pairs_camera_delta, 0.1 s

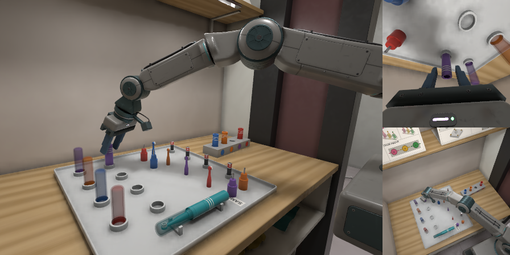R -268 66 665, -47 82 33, -32 19 -93, 45. Base. Camera 284, 3 -98 -21

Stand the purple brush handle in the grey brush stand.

position x=-7 y=+11 z=+3 rotation rx=+0.0 ry=+0.0 rz=+0.1 | base forward=+0 left=+0 turn_left=+0.0
